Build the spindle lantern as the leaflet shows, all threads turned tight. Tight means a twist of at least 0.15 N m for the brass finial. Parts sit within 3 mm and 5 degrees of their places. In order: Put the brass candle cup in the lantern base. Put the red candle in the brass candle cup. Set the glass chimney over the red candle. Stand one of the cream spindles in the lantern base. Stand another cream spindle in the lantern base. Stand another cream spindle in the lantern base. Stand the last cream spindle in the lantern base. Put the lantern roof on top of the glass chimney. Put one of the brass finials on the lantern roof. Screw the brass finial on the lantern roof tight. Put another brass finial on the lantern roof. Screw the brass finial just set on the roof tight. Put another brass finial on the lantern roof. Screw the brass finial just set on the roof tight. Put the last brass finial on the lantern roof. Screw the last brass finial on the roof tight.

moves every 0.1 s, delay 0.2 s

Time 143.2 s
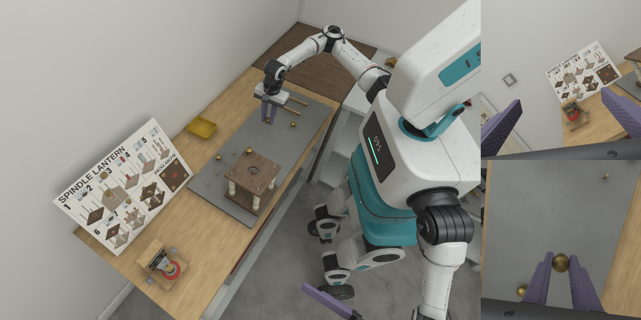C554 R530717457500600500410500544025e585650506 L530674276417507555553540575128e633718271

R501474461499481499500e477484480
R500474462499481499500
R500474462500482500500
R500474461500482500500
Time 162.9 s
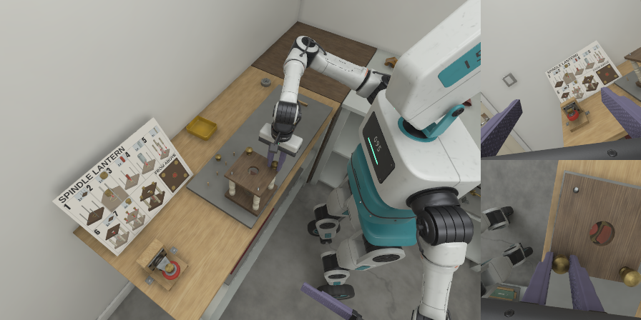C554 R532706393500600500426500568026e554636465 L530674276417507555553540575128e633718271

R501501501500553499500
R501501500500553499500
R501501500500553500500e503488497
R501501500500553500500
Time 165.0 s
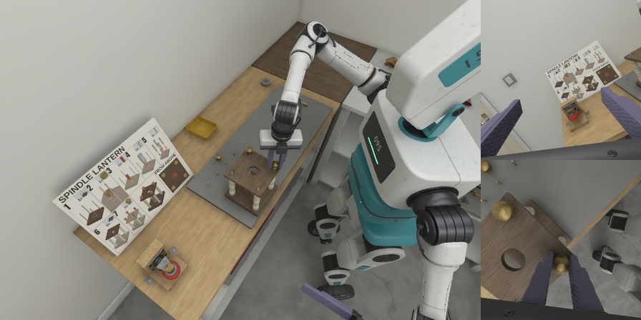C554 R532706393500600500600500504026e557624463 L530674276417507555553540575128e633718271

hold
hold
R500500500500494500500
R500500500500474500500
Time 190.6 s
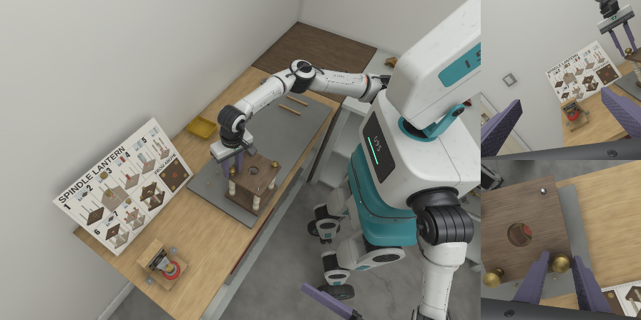C554 R494705385500600500430500428038e547643438 L530674276417507555553540575128e633718271

R500500500500448500500
R500500500501447500500
R500500500501447500500
R500500500500451500500
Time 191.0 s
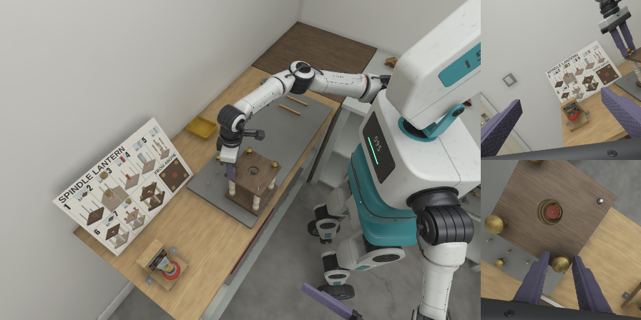C554 R494705385500600500504500400038e547644438 L530674276417507555553540575128e633718271

R500500500500470500500
R500500500500490500500
hold
hold
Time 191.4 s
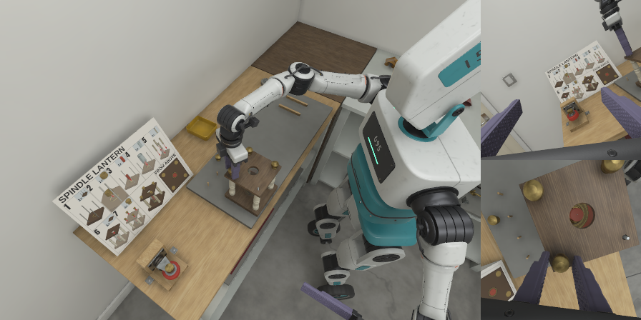C554 R494705385500600500549500413038e547644438 L530674276417507555553540575128e633718271

R500500501500500500480
hold
R500500500
hold
hold
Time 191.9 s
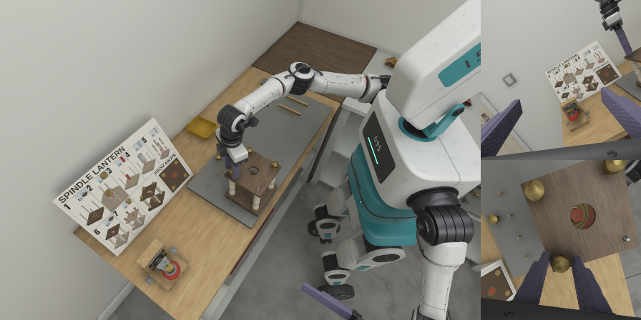C554 R494705385500600500549500413037e547644438 L530674276417507555553540575128e633718271

hold
R500500500500512500500
R500500500500534500500
R500500500500548500500
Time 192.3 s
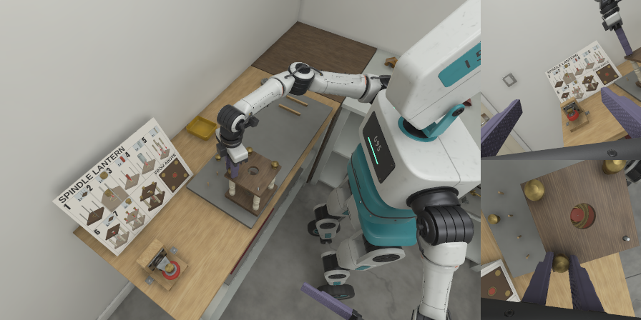C554 R494705385500600500542500409026e547644438 L530674276417507555553540575128e633718271

R500500500500552500500
R500500500500553500500
R500500500500553500500e501495500
R500500500500552500500
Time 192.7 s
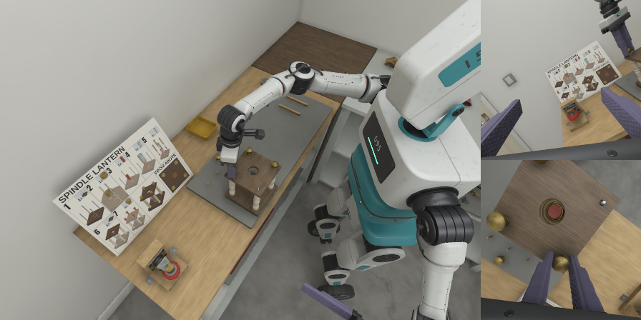C554 R494705385500600500467500406025e547644438 L530674276417507555553540575128e633718271

R500500500500552500500
R500501500500553500500
R500501500500553500500
R500501500500553500500
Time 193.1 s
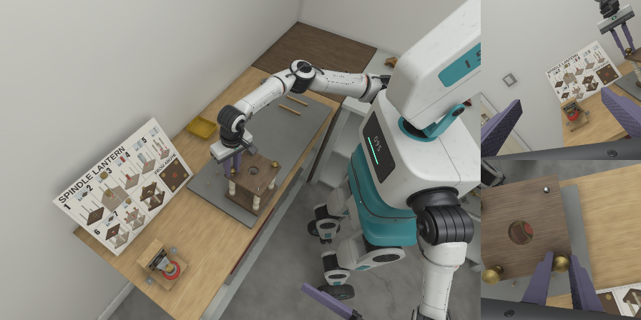C554 R494705385500600500409500458025e548642438 L530674276417507555553540575128e633718271

R500501500500553500500
R500501500500552500500
R500501500500552500500
R500501500500553500500
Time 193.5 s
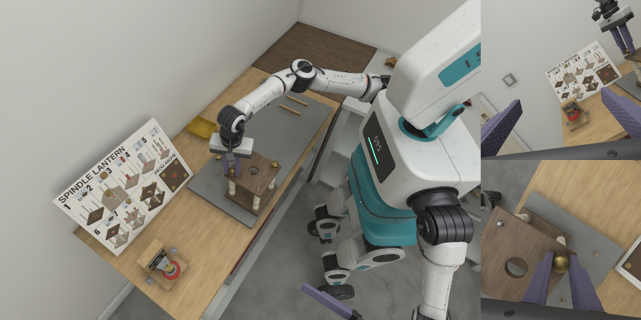C554 R494705385500600500407500536025e548641438 L530674276417507555553540575128e633718271

R500501500500553500500
R500501500500553500500e502494500
R501501500500552500500
R501501500500552500500
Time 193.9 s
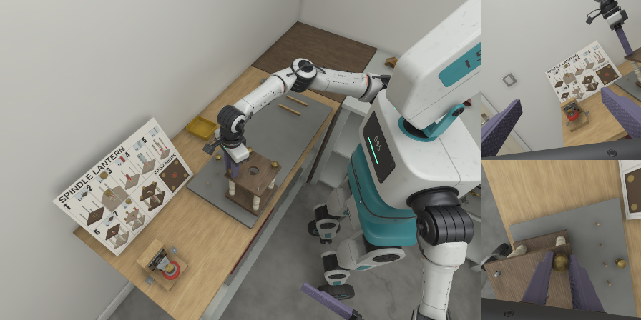C554 R494705385500600500462500593025e548640437 L530674276417507555553540575128e633718271

R501501500500553500500
R501501500500553500500
R501501499500553500500
R501501499500552500500
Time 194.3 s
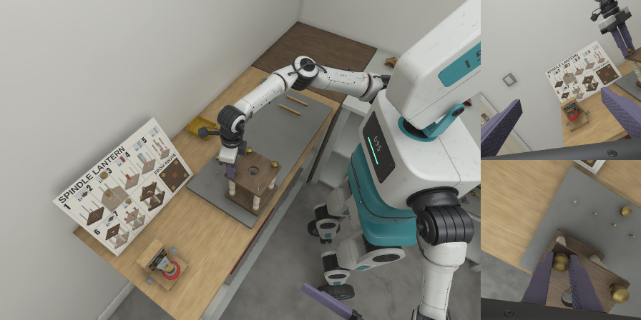C554 R494705386500600500541500591025e549638437 L530674276417507555553540575128e633718271

R501501499500552500500
R500501499500553500500
R500501499499553500500
R500501499499552500500
